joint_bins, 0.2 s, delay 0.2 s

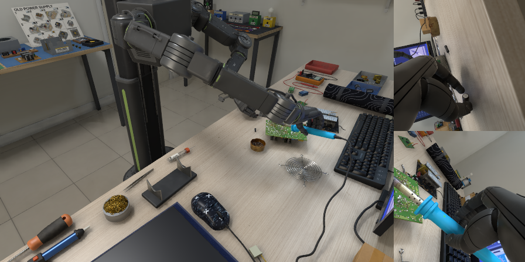R joints 90 26 -125 53 13 29 66, 706 -118 117, 40 25 -88, 32 87 39, 16, tips 13 23 104, 18 51 106, 4 51 106, -10 50 102, -23 47 92. L joints 55 37 -102 116 -16 -67 29, 479 70 10, 70 37 -61, -46 89 1, 7, tips 13 -26 104, 13 -54 105, 6 -36 63, -9 -34 56, -18 -33 50. Torso joints 669. Base. Camera 689 -849 553, -39 72 -57, 88 48 -1

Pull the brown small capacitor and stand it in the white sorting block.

128 128 128 128 128 128 128 2 128 128 128 128 128 128 128 128 128 128 128 128 128 128 128 127 127 129 128 128 124 129 22 128 128 128 128 128 128 128 128 128 128 128 128 128 128 128 128 128 128 128
